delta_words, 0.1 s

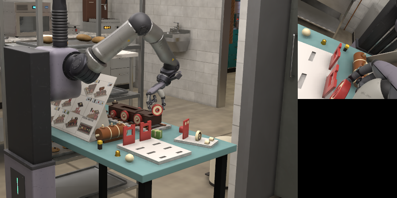R 43 472 1889, 15 96 -23, -95 8 -30, 29, tips 12 10 105, 12 65 105, 5 38 53, -9 36 47. Base. Camera 615, 1 22 97, 100 -2 0

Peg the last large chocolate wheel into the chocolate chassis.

R up 4 away 91 cw 21 tipright 3 close 15t501512499i501488498m500500500r500500500 B500500500
